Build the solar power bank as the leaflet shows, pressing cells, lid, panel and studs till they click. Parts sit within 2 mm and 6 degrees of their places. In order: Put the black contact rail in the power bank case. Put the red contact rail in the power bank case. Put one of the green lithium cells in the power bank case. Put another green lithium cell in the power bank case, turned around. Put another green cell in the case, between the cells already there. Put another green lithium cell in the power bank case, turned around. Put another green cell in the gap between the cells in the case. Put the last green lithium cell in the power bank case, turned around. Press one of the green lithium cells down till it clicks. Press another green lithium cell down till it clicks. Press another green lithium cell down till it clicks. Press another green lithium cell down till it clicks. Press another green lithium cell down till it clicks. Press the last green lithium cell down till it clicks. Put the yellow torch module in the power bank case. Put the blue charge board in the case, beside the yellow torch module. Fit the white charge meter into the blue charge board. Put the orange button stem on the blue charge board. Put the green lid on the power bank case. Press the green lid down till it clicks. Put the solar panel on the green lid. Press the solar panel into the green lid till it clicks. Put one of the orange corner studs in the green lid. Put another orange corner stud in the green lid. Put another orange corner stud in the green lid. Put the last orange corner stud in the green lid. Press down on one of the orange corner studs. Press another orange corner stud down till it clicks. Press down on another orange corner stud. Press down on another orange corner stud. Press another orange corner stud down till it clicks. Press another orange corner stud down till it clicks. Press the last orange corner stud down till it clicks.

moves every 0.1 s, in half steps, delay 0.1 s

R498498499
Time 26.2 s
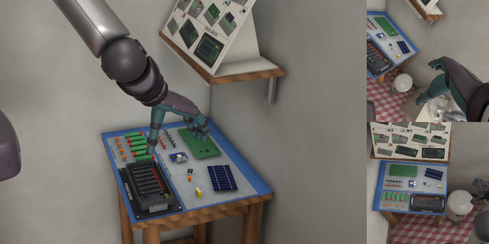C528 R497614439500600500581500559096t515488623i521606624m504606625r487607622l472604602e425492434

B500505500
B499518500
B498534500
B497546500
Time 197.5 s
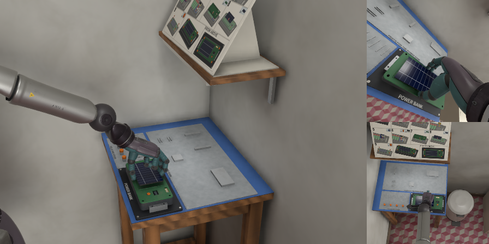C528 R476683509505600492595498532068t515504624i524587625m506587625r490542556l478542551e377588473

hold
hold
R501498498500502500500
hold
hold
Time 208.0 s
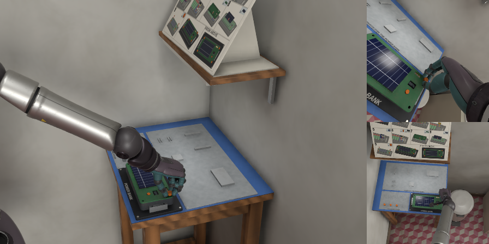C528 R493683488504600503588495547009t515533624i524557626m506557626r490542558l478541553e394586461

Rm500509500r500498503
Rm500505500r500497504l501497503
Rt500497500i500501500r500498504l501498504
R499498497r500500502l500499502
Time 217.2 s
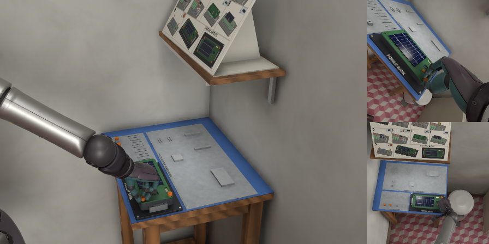C528 R475682482503600503579495562006t515534624i524555626m507556626r490542557l478541552e379585461

hold
Rt501504499i500498499m500497499
Rt500499500i500499500m500499500
Rt500498500i500502500m500502500
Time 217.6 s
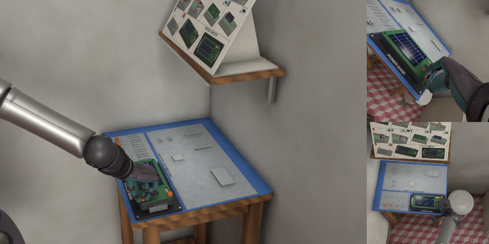C528 R475683482503600503579495562006t515534625i524555625m507556626r490542557l478541552e379585461

Rt500496500i500504500m500504500
Rt500492500i501511500m500510500r500500502l500500501
Rt500495500i500510500m500509500r500498503l501498503
Rt500498500i499506500m500505500r500499506l500499503
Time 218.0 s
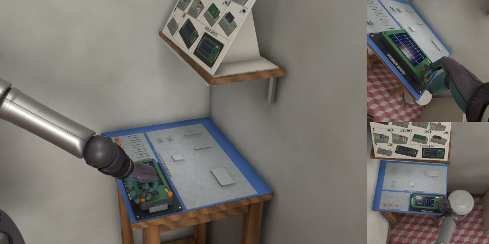C528 R474683482503600503579495562021t515528625i525563626m507564626r490541558l478541553e379585461

Rl501498503
R500496500t500501500r500500504l501498503
R500492500l501499503
R498484504r500500502
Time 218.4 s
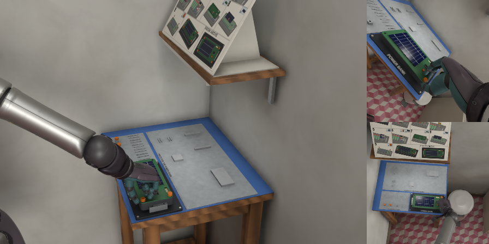C528 R474683482503600503579495562024t515527625i523566626m507566626r490540564l479539557e379585461

R496472509
R487470531500504500500l500500501
R478476564500510500500
R468484599500512500500
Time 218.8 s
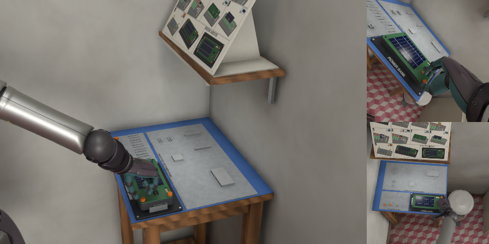C528 R473679485503600503579496561024t515528625i523566626m507566626r490540566l479539559e376584452

R463492621501514498500
R459494630501516498500
R456496633501516498500e492502544
R456498633501516498500e482506570
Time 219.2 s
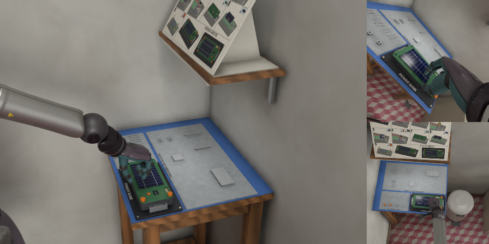C528 R468677501503600503583496555024t515528625i523566626m507566626r490540566l479539559e376584448

R456500633501516498500
R456500633502516501500
R454500632502516501500
R454500631502516501500
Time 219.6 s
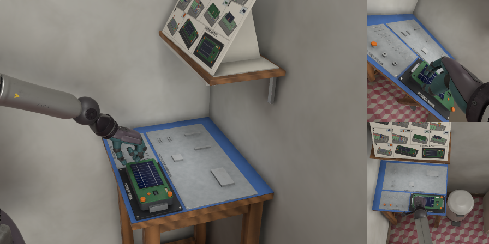C528 R460677526504600502588495547024t515528625i523566626m507566626r490540566l479539559e370586467

R454500631500516500500
R454500631500516500500
R454500632500516500500
R458512623500514500500
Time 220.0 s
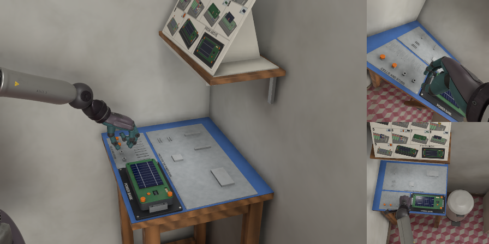C528 R453677548504600501592496539024t515528625i523566626m507566626r490540566l479539559e362594485

R464532608501512498500
R473548582503510499500
R484550550
R491538522502504501500
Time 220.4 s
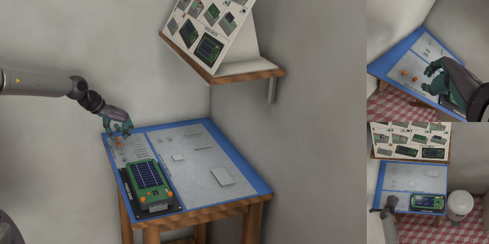C528 R447683565505600501595495532024t515528625i523566626m507566626r490540566l479539559e357603499

hold
hold
hold
hold
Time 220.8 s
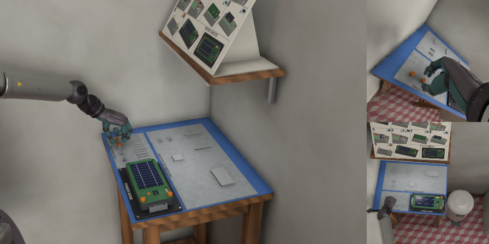C528 R447686567505600501595495531024t515528625i523566626m507566626r490540566l479539559e357604500

hold
hold
R502498496
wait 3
R499506497
R499514497
R499520497
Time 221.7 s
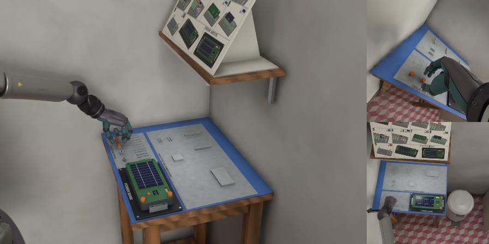C528 R447687567505600501595495531024t515528625i523566626m507566626r490540566l479539559e357604500

R499518497
R499512497
hold
hold
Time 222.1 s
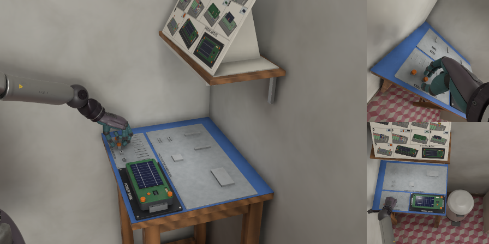C528 R447690567505600501595495531024t515528625i523566626m507566626r490540566l479539559e357605502

hold
Rt500506500i500495500m499494500
hold
Rt500506500i500494500m500494500
Rt500505500i500494500m500494500
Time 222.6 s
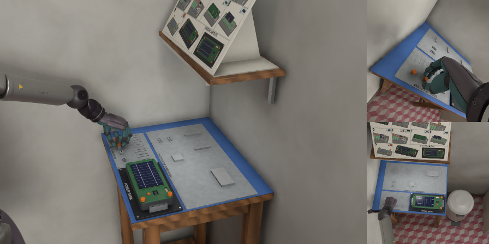C528 R447690567505600501595495531014t515533625i523562626m506561626r490540566l479539559e357605502

Rt500505500i500494500m500494500
Rt500501499i500494499m500494499
Rt500504498i500498499m500498498
Rt501509497i499497498m500496497r500500498l500501498
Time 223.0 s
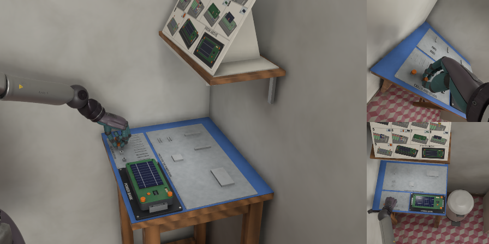C528 R447690567505600501595495531007t515534625i524557626m506557626r490540566l479539559e357605502

R499498497t501510497r500500497l501500497
R501494498t501509498l501501497
R501486498t501508498r500500497l501501498
R502464496i499496499r500500497l500500498
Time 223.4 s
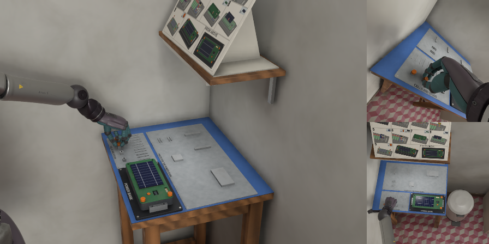C528 R447689567505600501595495531006t515536624i524557625m507557625r490540563l479540556e357605501

R506442490l500500498
R528428468r500500497l500500498
R552430442
R576450417e541462459
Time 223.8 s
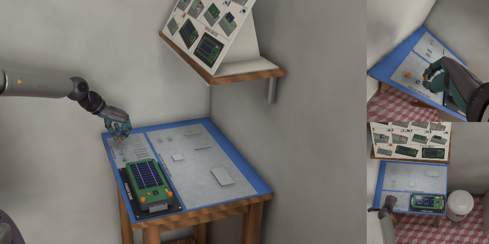C528 R449681565505600502595495531006t515536624i524558625m507557625r490540560l479540554e358602498

R587472404r500501499l500501499e548466462
R592490398
R595496396
R592504398r500501499
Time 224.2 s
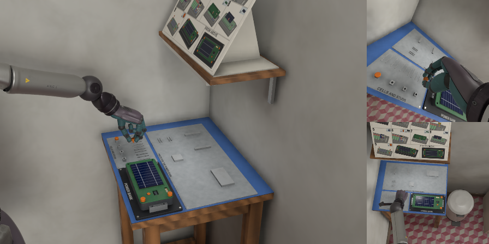C528 R463676550504600501595495531006t515536624i524558625m507557625r490541558l478541553e366596491

R585510405
R564518429
R541522454
R519518475
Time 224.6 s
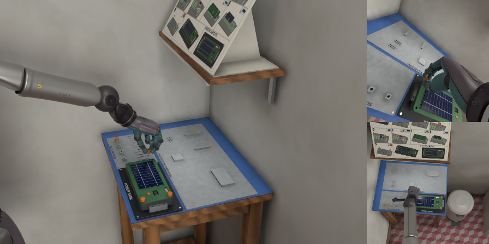C528 R477679535504600502595495531006t515536624i524558625m507557625r490542558l478541553e377593486

hold
hold
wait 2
R502504496
R500510496502500501500
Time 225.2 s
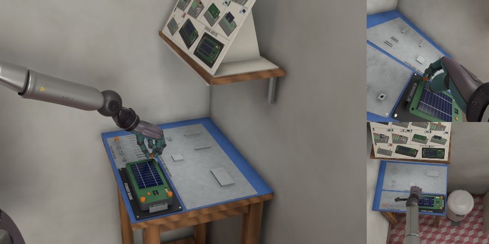C528 R478680534505600501595495531006t515536624i524558625m507557625r490542558l478541553e378593486

R500512496
R500512496
hold
hold
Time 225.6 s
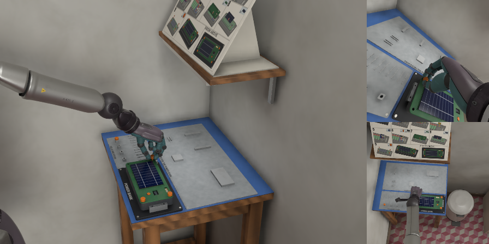C528 R478682534504600502595495531006t515536624i524558625m507557625r490542558l478541553e379593487

hold
hold
Rt500504499i500498499m500498499
Rt499500500i500499500m500499500
Rt500498500i500502500m500502500
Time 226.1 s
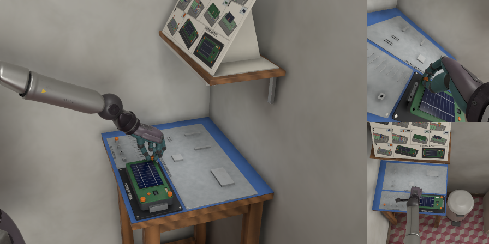C528 R478683534504600502595495531007t515536625i524558625m507557625r490542558l478541553e379593487

Rt500496500i500505500m500504500
Rt500492500i500509500m500509500r500500502l500500502
Rt500494500i500507500r500499504l500500503
Ri500503500m500504500l500499503
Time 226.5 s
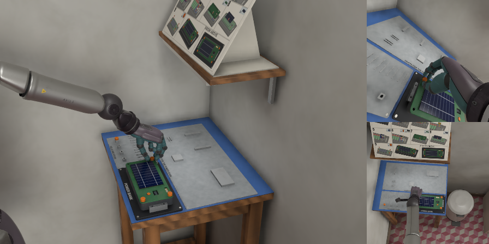C528 R478683534504600502595495531020t515530625i524565626m507564626r490542559l478541554e379593487

Rr500500504l500500503
Rl500500502
R499492497r500500502
R497482501r500500502l500500501
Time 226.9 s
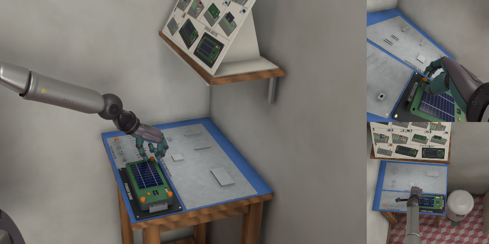C528 R478683534504600502595495531023t515528625i524566625m507566626r490541563l478540557e379593487

R492470508500498500500
R476468527500494500500r500499501l501500501
R454476554500490500500r500499501
R434484581500486500500l501499501
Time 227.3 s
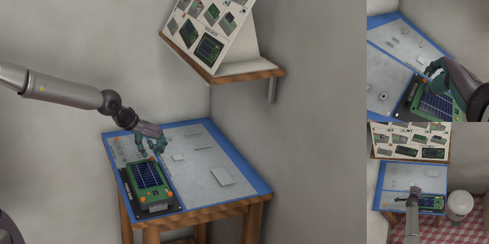C528 R476679536504600502594495533023t515528625i524566625m507566626r490541565l478540558e377592485

R421492597500482500500
R415496605500482500500
R412498607500480500500l500499501e460518529
R412498608500480500500e461520531
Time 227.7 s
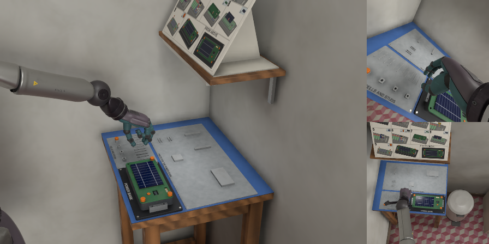C528 R465677550504600502591495540023t515528625i524566625m507566626r490540566l479539559e372594488

R410500608500480500500
R415512601500482500500
R426532590500484500500
R444546568500488500500
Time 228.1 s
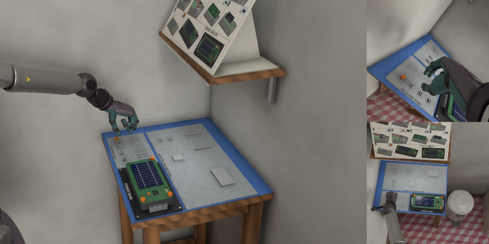C528 R451678568504600502586495550023t515528625i524566625m507566626r490540566l479539560e366597493

R466550540
R484538517
R494522504
hold
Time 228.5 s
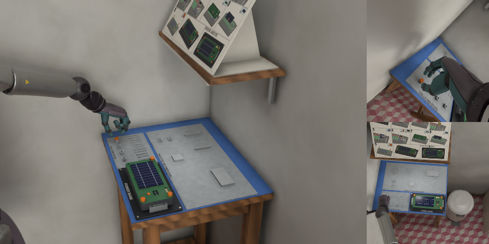C528 R444685577504600502584495555023t515528625i524566625m507566626r490540566l479539560e364601499

hold
hold
hold
R499506497
R499512497
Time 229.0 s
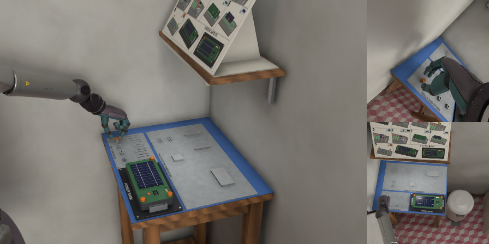C528 R444687577504600502584495555023t515528625i524566625m507566626r490540566l479539560e364602499

R499518497
R501516498
R501510498
hold
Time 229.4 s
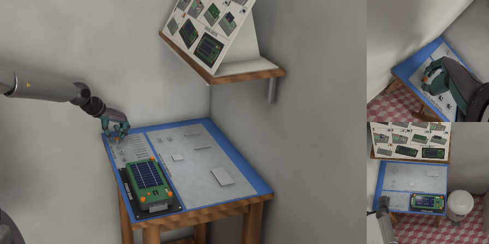C528 R444689577504600502584495554023t515528625i524566625m507566626r490540566l479539560e364602500

R499500497
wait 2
Rt500506500i500495500m500494500
hold
Rt500506500i500494500m500494500
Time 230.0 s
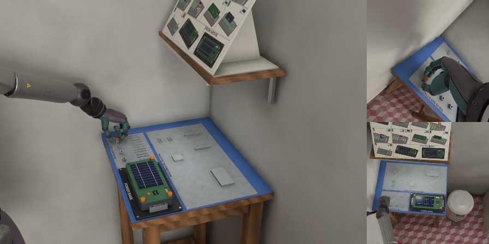C528 R444690577504600502584495555018t515530625i524563626m507563626r490540566l479539560e364602500

Rt500505500i500494500m500494500
Rt500505500i500494500m500494500
Rt500501500i500494500m500496500
Rt500504499i499498499m499498499
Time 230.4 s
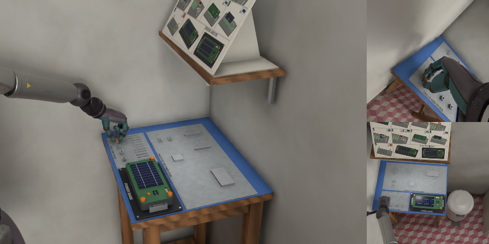C528 R444690577504600502584495555008t515535625i524558626m507557626r490540566l479539560e364602500

Rt501509497i499497498m499496497r500500498l500501498
R499498497t501510497r500500497l501500497
R499494497i499496499m500495498r500500497l501500497
R499478497r500500497l501501497
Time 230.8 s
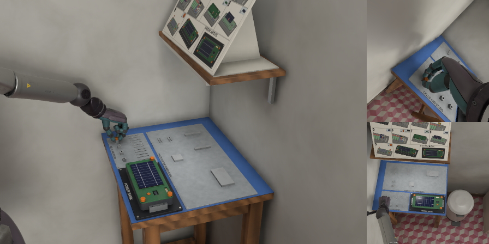C528 R443690577504600502584495555006t515536625i524557625m506557625r490540564l479539557e364602500

R500456496r500500497l500500498
R507436479502494501500i499495498r500500497l500500498
R516426450500488500500r500501497l500500498
R527436418500480500500
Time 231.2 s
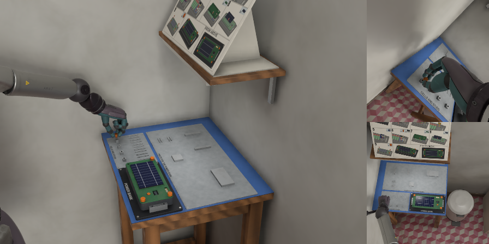C528 R444683576504600503583495556006t515536625i524556626m506557626r490540560l479539554e366598495

R534458393500474500500
R537480379500470500500t500508498i499496499r499501499l500501499
R540492373500468500500
R540496372500468500500
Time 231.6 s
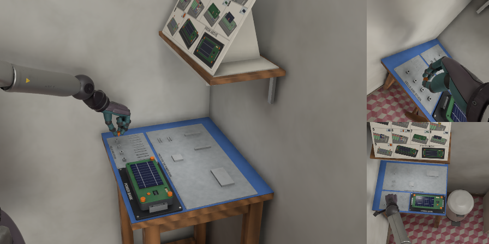C528 R450677559503600503574495567006t515535625i524556626m506557626r490541558l479540553e375589476

R540496372500468500500
R540500373500470500500
R536506381500470500500
R530514402501474498500
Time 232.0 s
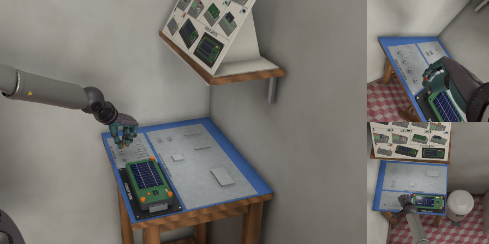C528 R455676541502600503563496578006t515535625i524556626m506556626r490541558l478541553e381585464

R521520433501482498500
R512520462501490498500
hold
hold
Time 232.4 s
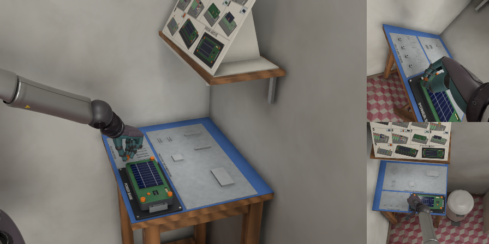C528 R459679528503600504553495584006t515535625i524556626m506556626r490541558l478541553e383585459

hold
hold
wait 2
R501504498
R501510498501500503500
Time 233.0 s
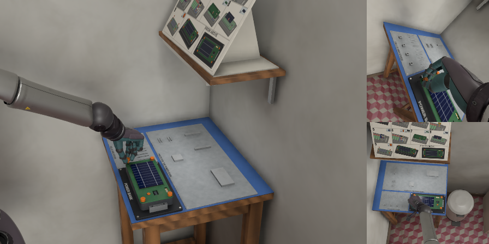C528 R460680528503600504553495585006t515535625i524556626m506556626r490541558l478541553e383585459

R499514497
R499512497t499509497m500496498r500501499l500501499
R499508497
hold
